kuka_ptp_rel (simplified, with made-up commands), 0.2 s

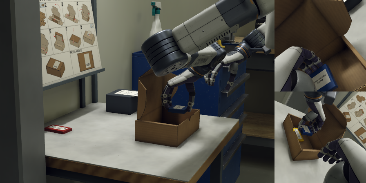R joints -3 86 -48 138 -10 -13 61, 320 -199 146, 21 23 -95, 63 72 31, 61, tips 15 9 125, 21 85 126, 4 84 125, -12 85 122, -27 87 110. L joints 57 21 -100 118 15 -93 100, 409 -2 98, 3 0 -100, -100 2 -2, 52, tips 15 -12 124, 21 -79 125, 4 -79 125, -13 -78 122, -27 -76 109. Torso joints 801. Base. Camera -64 1410 477, 40 -89 -22, -91 -41 1

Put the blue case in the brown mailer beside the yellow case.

R: PTP_REL {A1 0.37, A2 -0.19, A3 -0.29, A4 0.07, A5 0.80, A6 -0.24, A7 -0.85}
R: GRIP(60.7)
L: PTP_REL {A1 -1.76, A2 -1.90, A3 -1.32, A4 -5.71, A5 -1.93, A6 3.77, A7 0.34}
L: GRIP(37.0)
